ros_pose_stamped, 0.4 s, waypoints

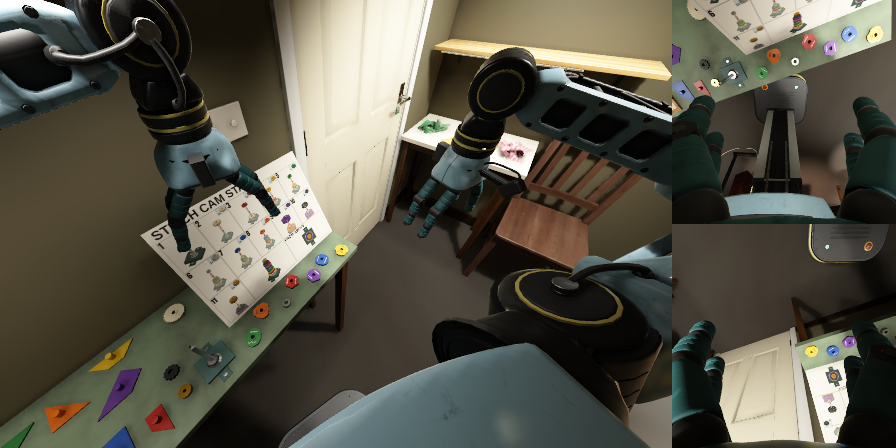R 283 -382 304, 0 0 -100, 0 100 0, 112, tips 19 -66 131, 19 66 131, -19 66 131, -19 -66 131. L 411 -27 366, 0 0 -100, 0 -100 0, 112, tips 19 66 131, 19 -66 131, -19 -66 131, -19 66 131. Base. Camera 121 -44 611, 58 -35 -74, -52 -85 0
right_pose: {position: {x: 0.2831, y: -0.3819, z: 0.3037}, orientation: {x: 0.000, y: -1.000, z: -0.001, w: 0.002}}
right_gripper: {position: 0.1117}
right_thumb: {thumb_x: 0.0186, thumb_y: -0.0658, thumb_z: 0.1312}
right_index: {index_x: 0.0186, index_y: 0.0657, index_z: 0.1312}
right_middle: {middle_x: -0.0186, middle_y: 0.0657, middle_z: 0.1312}
right_ring: {ring_x: -0.0186, ring_y: -0.0657, ring_z: 0.1312}
left_pose: {position: {x: 0.4110, y: -0.0274, z: 0.3657}, orientation: {x: -1.000, y: 0.000, z: 0.001, w: 0.001}}
left_gripper: {position: 0.1117}
left_thumb: {thumb_x: 0.0186, thumb_y: 0.0661, thumb_z: 0.1310}
left_index: {index_x: 0.0186, index_y: -0.0661, index_z: 0.1310}
left_middle: {middle_x: -0.0186, middle_y: -0.0661, middle_z: 0.1310}
left_ring: {ring_x: -0.0186, ring_y: 0.0661, ring_z: 0.1310}
base: {forward: 0.0000, left: 0.0000, turn_left: 0.000}

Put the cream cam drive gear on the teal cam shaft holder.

right_pose: {position: {x: 0.2825, y: -0.3819, z: 0.3039}, orientation: {x: 0.000, y: -1.000, z: 0.000, w: 0.001}}
left_pose: {position: {x: 0.3906, y: 0.0015, z: 0.3337}, orientation: {x: -0.995, y: -0.100, z: 0.001, w: 0.002}}
left_gripper: {position: 0.0909}
left_thumb: {thumb_x: 0.0186, thumb_y: 0.0541, thumb_z: 0.1310}
left_index: {index_x: 0.0186, index_y: -0.0527, index_z: 0.1313}
left_middle: {middle_x: -0.0186, middle_y: -0.0527, middle_z: 0.1313}
left_ring: {ring_x: -0.0186, ring_y: 0.0527, ring_z: 0.1313}
base: {forward: 0.0002, left: -0.0001, turn_left: 0.000}
